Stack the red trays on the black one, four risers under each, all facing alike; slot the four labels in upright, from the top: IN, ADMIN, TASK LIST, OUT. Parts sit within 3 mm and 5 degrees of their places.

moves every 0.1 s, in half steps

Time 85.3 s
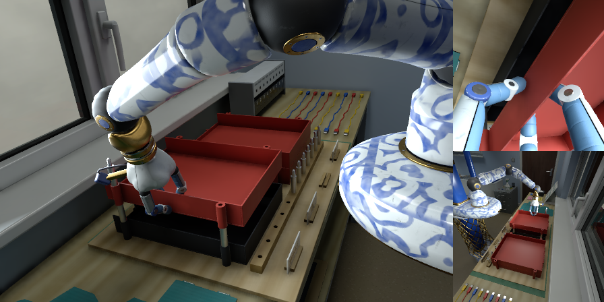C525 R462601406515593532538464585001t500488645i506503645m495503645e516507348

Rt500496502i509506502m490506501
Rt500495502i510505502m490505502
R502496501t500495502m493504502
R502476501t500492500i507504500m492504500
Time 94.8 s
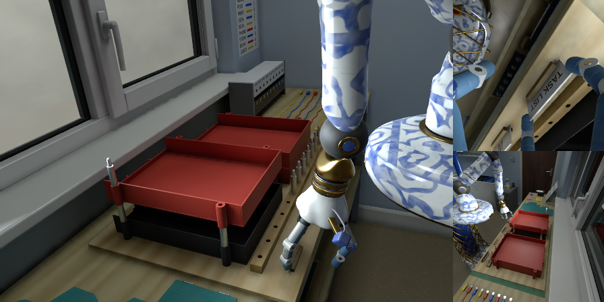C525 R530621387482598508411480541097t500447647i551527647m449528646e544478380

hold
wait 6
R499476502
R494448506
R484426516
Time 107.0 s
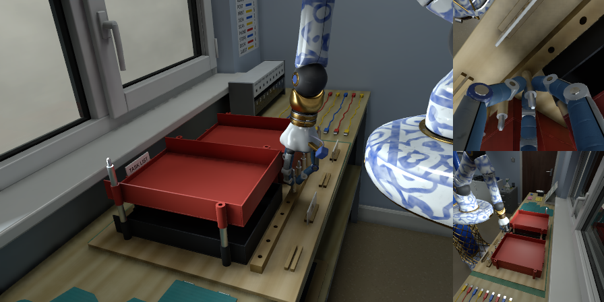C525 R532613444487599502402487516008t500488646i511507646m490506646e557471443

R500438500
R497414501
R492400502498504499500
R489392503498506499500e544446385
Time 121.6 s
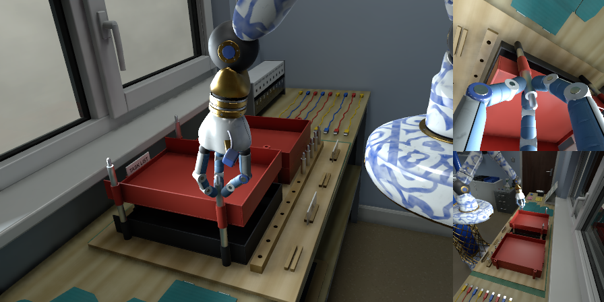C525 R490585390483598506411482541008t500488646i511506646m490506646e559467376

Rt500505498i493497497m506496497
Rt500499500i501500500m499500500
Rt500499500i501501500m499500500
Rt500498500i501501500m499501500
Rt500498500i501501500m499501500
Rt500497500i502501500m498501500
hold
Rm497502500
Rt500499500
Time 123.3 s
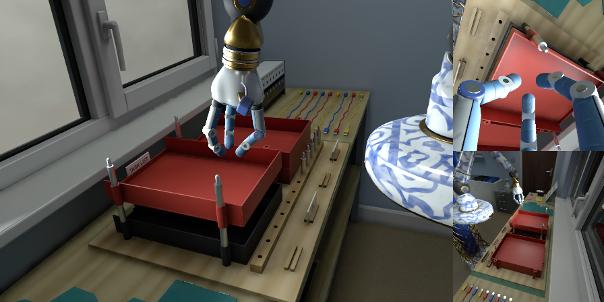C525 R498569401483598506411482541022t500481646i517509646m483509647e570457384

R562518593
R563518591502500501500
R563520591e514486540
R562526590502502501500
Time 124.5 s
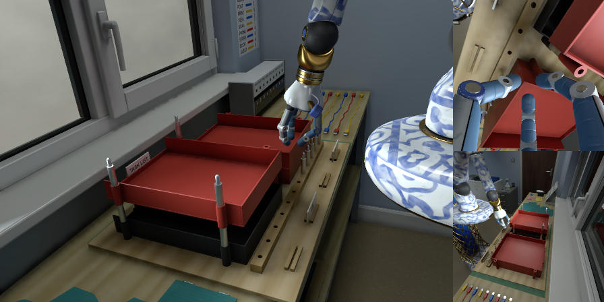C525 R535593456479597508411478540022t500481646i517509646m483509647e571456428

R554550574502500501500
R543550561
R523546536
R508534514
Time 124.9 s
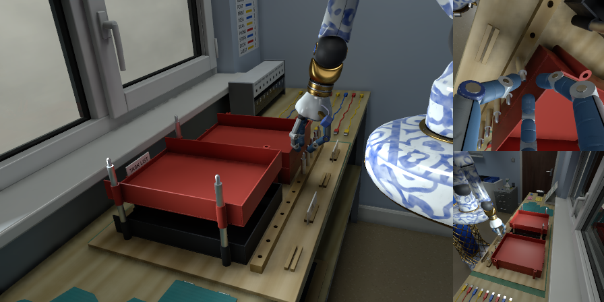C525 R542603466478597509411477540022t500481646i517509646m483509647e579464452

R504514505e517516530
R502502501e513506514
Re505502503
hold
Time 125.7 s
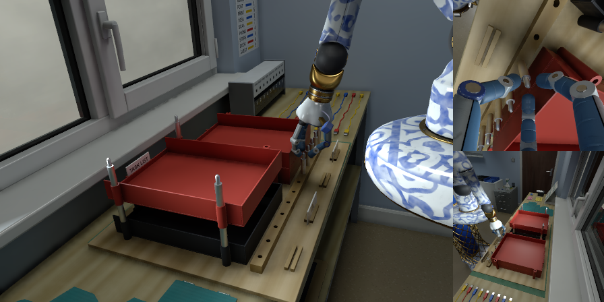C525 R542607466478597509411477540022t500481646i517509646m483509647e581468459

R499546502e508548555
R500540500e505544544
R501524498e503526527
Re501508510
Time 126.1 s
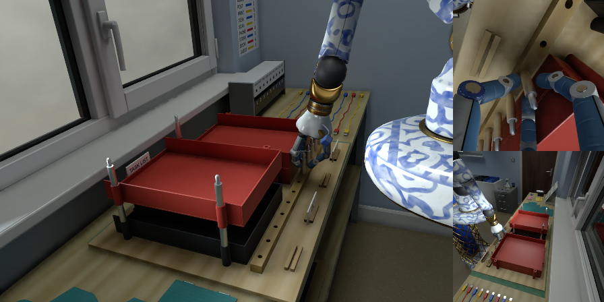C525 R542614466478597509411477540022t500481646i517509646m483509647e582476468

hold
Rt500502500i498499500m503499499
Rt500504500i496498500m505497499
Rt500504500m505497500
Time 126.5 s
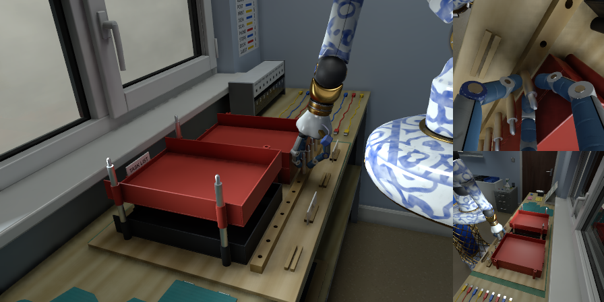C525 R542614466478597509411476540017t500484646i515508646m486508646e582476468

Rt500504500i496498500
Rt500504500i496498500m504498500
Rt500504500i496498500m505497500
Rt500502499i497498498m504498498
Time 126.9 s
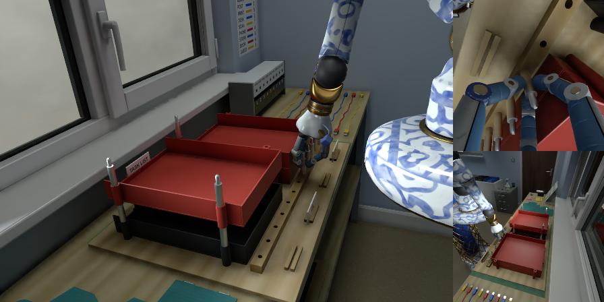C525 R542614466478597509411476540011t500487647i513507647m489506648e582476468

Rt500507496i490494494m511494493
Rt500512493i483490489m517490488
Rt500514492i481490488m518490488
R499496502
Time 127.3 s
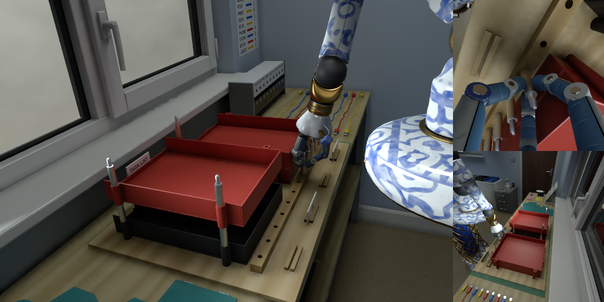C525 R542614466478597509411476540009t500488646i512506646m490505646e582476468

R499474502
R498450499
R493428487
R483414477
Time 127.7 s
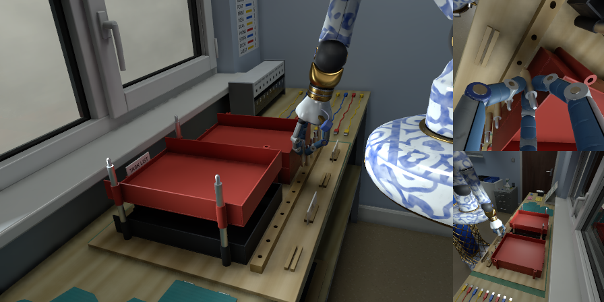C525 R541602465478597509411477540008t500488645i512506646m490505646e581466457

R470418464498500499500
R459428454e449452347
R453434448499500497500e475466366
R451430445498500495500e498474386
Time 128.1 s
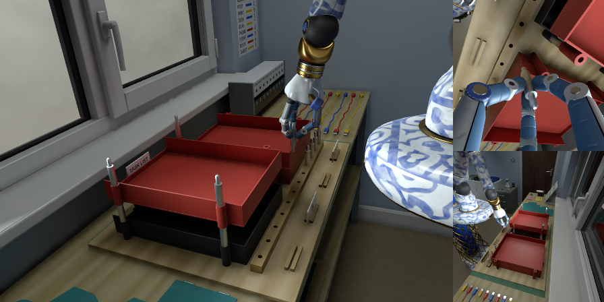C525 R533587455479598508411478540008t500488645i512506646m490505646e573454426

R441428450
R426434465500502496500
R427456482
R448494494499500497500
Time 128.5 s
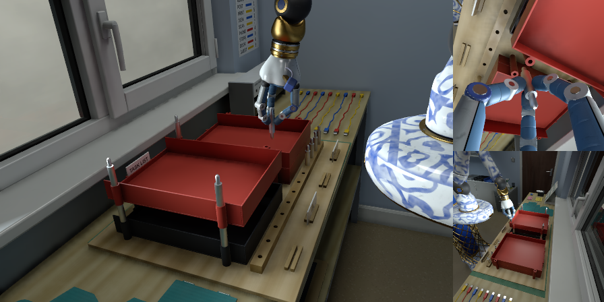C525 R519575449482598508411481541008t500488645i512506646m490505646e573452411

R473518499
R489516499
hold
hold
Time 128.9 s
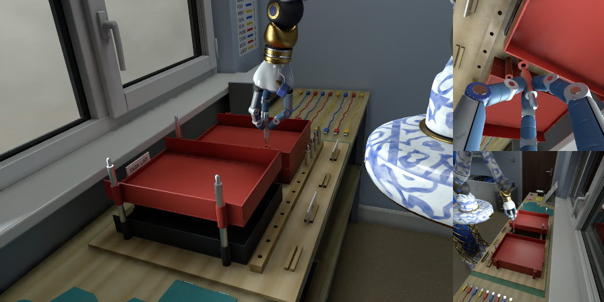C525 R517578449483598508411481541008t500488645i512506646m490505646e568454411

hold
R499502502
R499506502499500502500
R499508502496500502500
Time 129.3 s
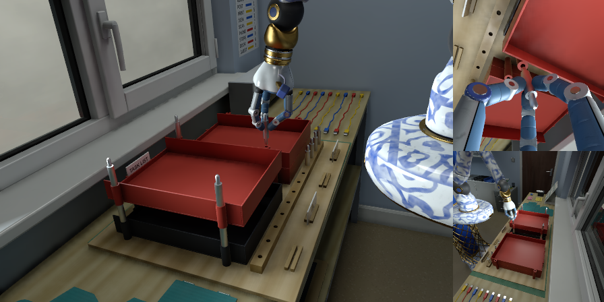C525 R516579449482598507411481541008t500488645i512506646m490505646e568454412

R501508503
R502508501
R500510500
R500510500
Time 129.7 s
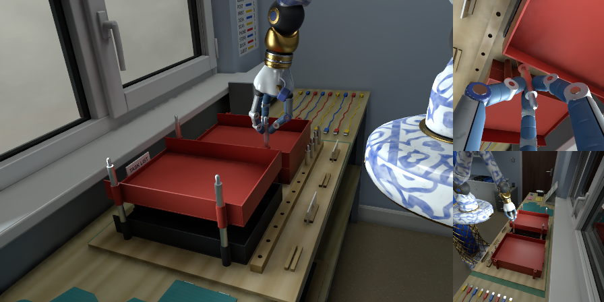C525 R517581449482598506411481541008t500488645i512506646m490505646e567455414

R500508500
R500508500
R500510500
R500510500t500512494i482489488m517492489
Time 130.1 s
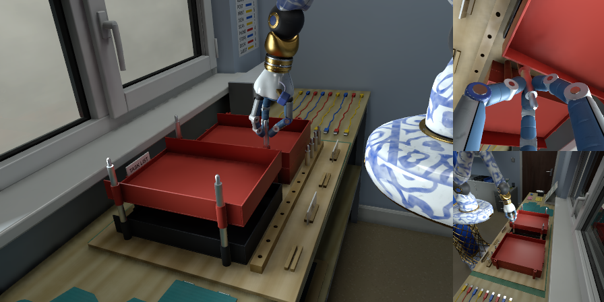C525 R517583449482598506411481541008t500488645i512506646m490505646e565456414

R500508500
R500506500
R500504500
hold
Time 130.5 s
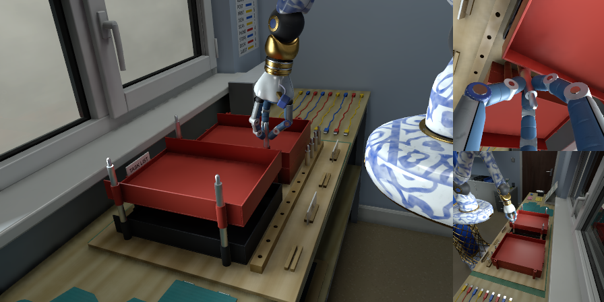C525 R517584449482598506411481541008t500488646i512506646m490505646e565456415

hold
Rt500511494i484491490m515493491
Rt500504498i493496497m506497497
Rt500499500i501500500m499500500
Rt500499500i501501500m499501500
Rt500499500i501501500m499501500
Rt500498500i501501500m499501500
Ri501501500m498501500
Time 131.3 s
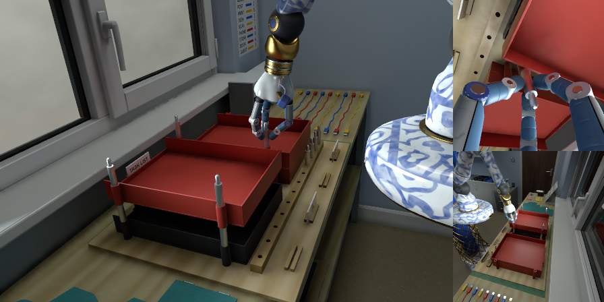C525 R517584449482598506411481541014t500485646i514507647m488507646e565456415

hold
R500498500m498501500
R500482500t500496500i503502500m496503500
R500458500m496503500
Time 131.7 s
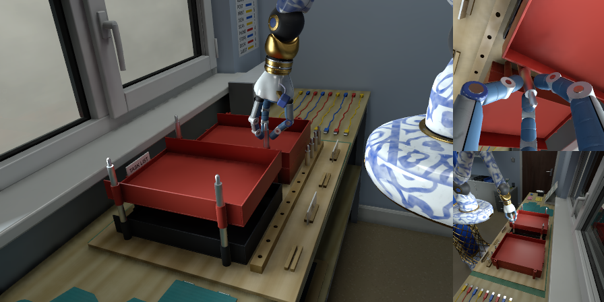C525 R516583449482598506411481541017t500483646i515508646m486508646e565456415

R500434504500498500500
R501422510500494500500
R504444525499484502500m499500500
R505484544500474504500
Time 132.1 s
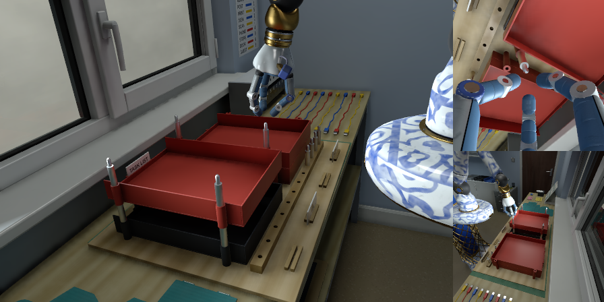C525 R517569451480598504409480536024t500480646i517510647m483510646e575451413

R502512557500468504500
R504522558498464503500
R507524557498464503500
R506524559500464504500
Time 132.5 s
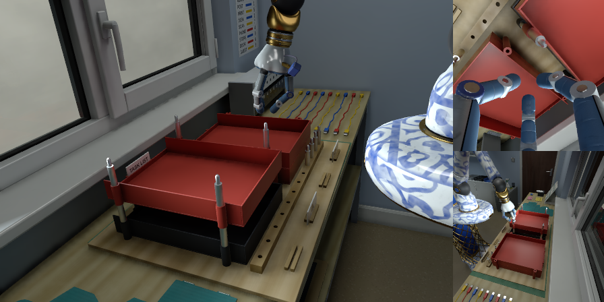C525 R518573463477597498403477512024t500480646i518510647m483510646e571454423

R504524558500464504500
R504524558500464504500e479526553
R505524556499466506500e482528552
R505524556499466506500
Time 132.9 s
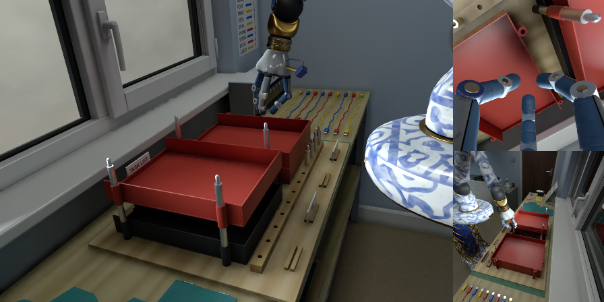C525 R518577474475596491404474489024t500480646i518510647m483510646e567460435

R507524557500464504500
R506524559500464504500
R505524556500466504500
R505522556500466504500
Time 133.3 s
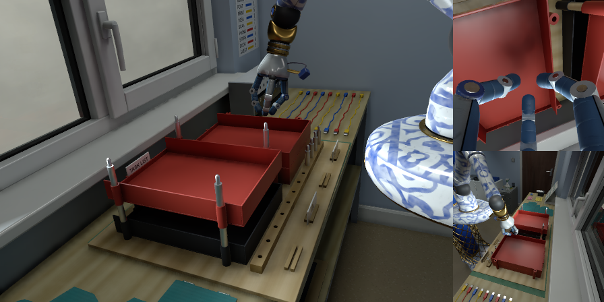C525 R519583488475595483412470462024t500480646i518510647m483510646e565468447

R505522556500464504500
R504524558500464504500
R502524557499466506500
R505524556499466506500
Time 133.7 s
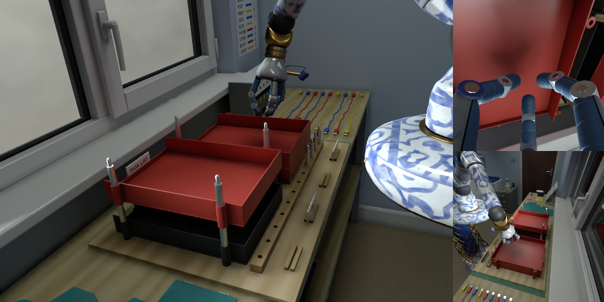C525 R520588498477594476425467443024t500480646i518510647m483510646e565478459

R505524556500466504500
R503524555500466504500
R503522555500466504500
R503522555500466504500
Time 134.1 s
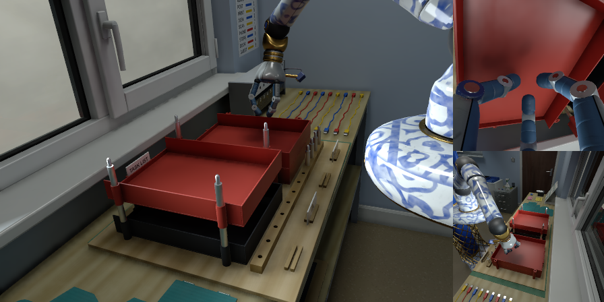C525 R521593512481593469446463424024t500480646i518510647m483510646e565491470

R503520548500470504500
R502518538500476504500
R502510522501486503500
hold
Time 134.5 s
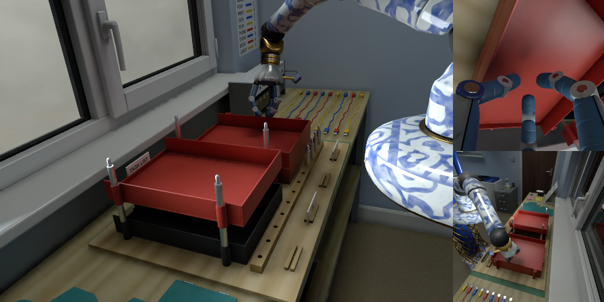C525 R522597520484592465461462416024t500480646i518510647m483510646e565504476

hold
hold
hold
B505494500
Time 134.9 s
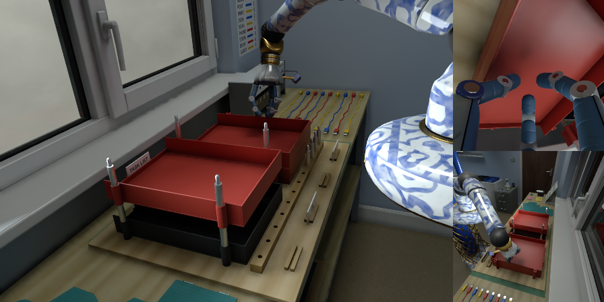C525 R522597520484592465461462416024t500480646i518510647m483510646e565504476

B513484500
B520476500
B520476500
B513484500
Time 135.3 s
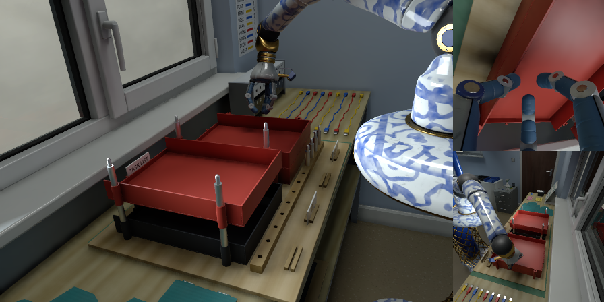C525 R519597529484592465461462416024t500480646i518510647m483510646e562503487

hold
hold
R501498498
hold
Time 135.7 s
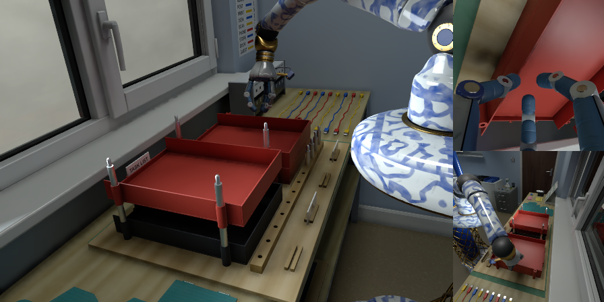C525 R519597532484592465461462416024t500480646i518510647m483510646e562503488

hold
hold
R500518500
R499536502
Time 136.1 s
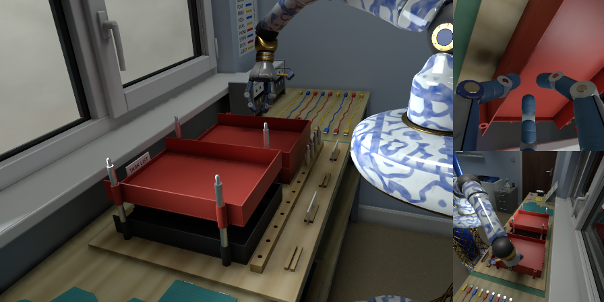C525 R519598532484592465461462416024t500480646i518510647m483510646e562504489

R499548502
R500552500
R500546500
R500536500
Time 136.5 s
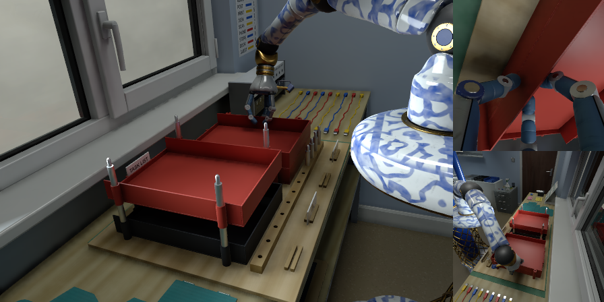C525 R518609532484592465461462416024t500480646i518510647m483510646e561512491

R500520500
hold
hold
Rt500501500i498499500m502499500
Rt500504500i496498500m504498500
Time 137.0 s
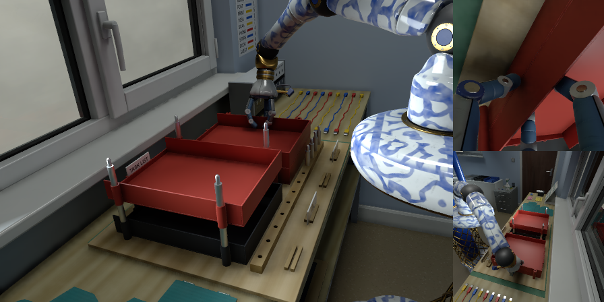C525 R518611532484592465461462416023t500481646i517509647m483510646e561513491

Ri496498500
Rt500504500i496498500m504498500
Rt500504501i495498500m504498500
Ri496498500m504498500
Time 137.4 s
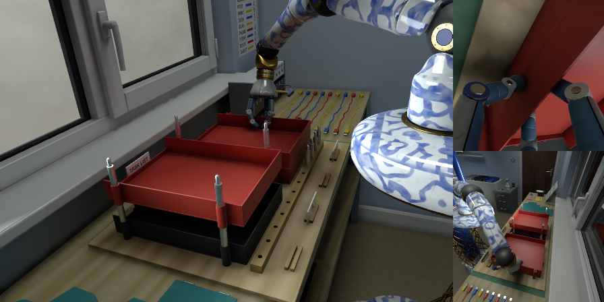C525 R519611532484592465461462416012t500485647i512507647m488507646e561513491

Rt500499500i495497500m504498500
R501500498i495497500m504497500
Ri495497500m504497500
R500500500i495497500m504497500
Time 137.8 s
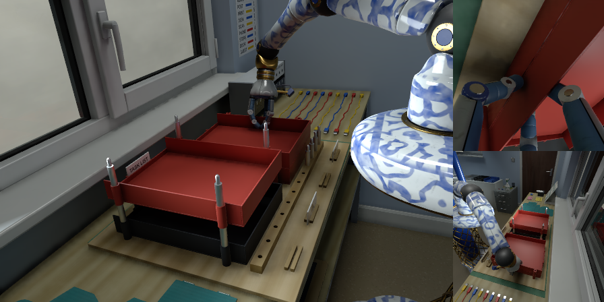C525 R519612532484592465461462416007t500484646i507504647m492505647e561513491

Rm505497500
Rt500506497i491495494m508496495
Rt500519490i477486481m523487482
Rt500529482i466481466m533481467
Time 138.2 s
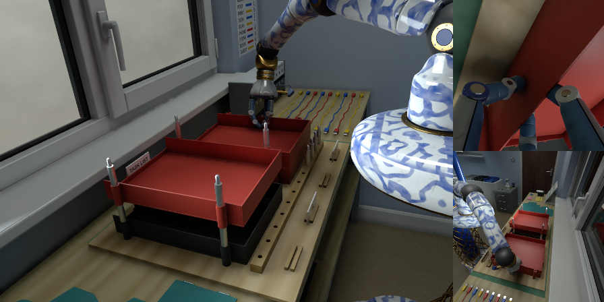C525 R519612532484593466461462416000t500487645i505501646m494502646e561513491

Rt500530480i464481463m535481464
Ri465481464m534482465
hold
R500494500
R500490500m534482466
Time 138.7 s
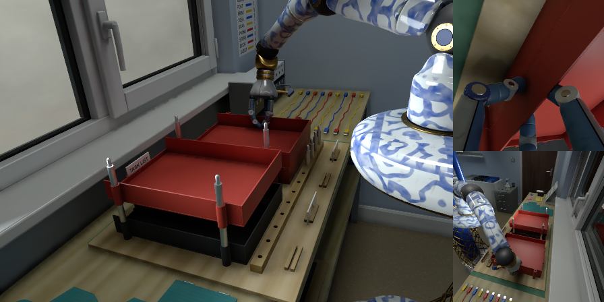C525 R519611532484593466461463416000t500488645i504501645m495501645e561513491

R500482500
R501478498
hold
R500492500
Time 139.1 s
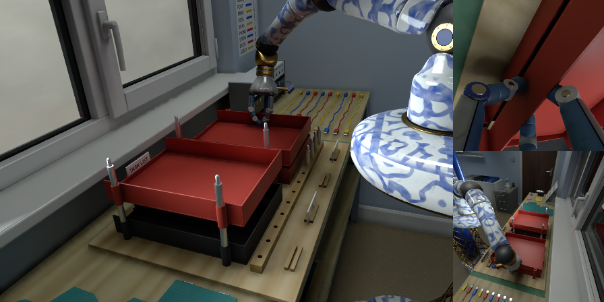C525 R519609532485593467461463416000t500488645i504501645m495502645e561510490

R502494501495500502500
hold
R501498498
R500494500
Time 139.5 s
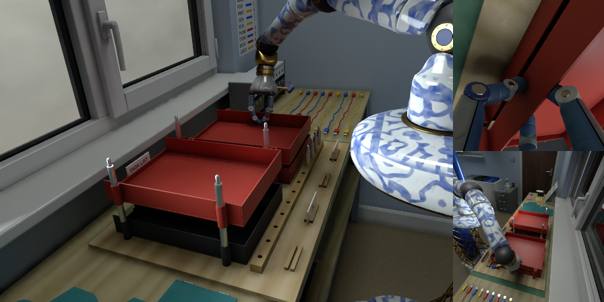C525 R519608532484593466461462416000t500488645i504501645m495502645e561511490

R501480498
R501460498499500502500
R501440498
R501424498
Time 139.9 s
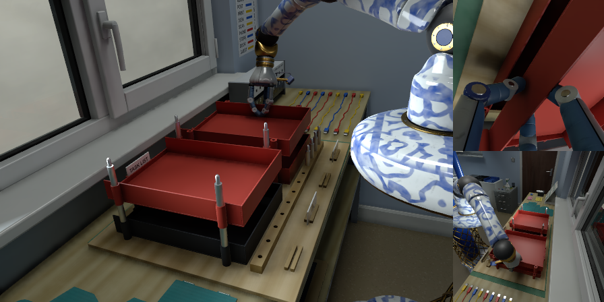C525 R519601532484593467461463416000t500488645i504501645m495502645e562505489

R500410500
R500400500
R501398498495500502500
R501400498
